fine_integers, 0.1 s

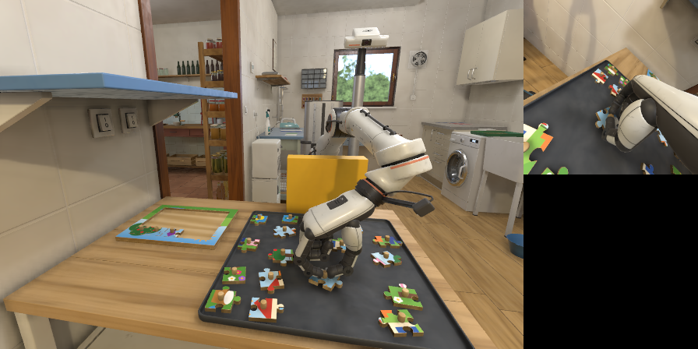R 812 -23 20, 1 -5 -100, 18 -98 5, 0, tips 24 52 154, 26 79 156, 9 62 100, -14 57 89, -30 56 80. Base. Camera 1304 -63 377, -95 -18 -26, -18 98 -1
81178,-2278,1960,30741,2844,111,0,2439,5168,15360,2608,7936,15591,935,6155,9990,-1371,5662,8950,-2955,5582,8026,0,0,0

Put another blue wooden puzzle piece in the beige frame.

82139,-4007,4275,30616,3914,124,0,2538,5846,15169,2691,7420,15354,936,6151,9606,-1371,5662,8550,-2863,5652,7719,-23,-17,0
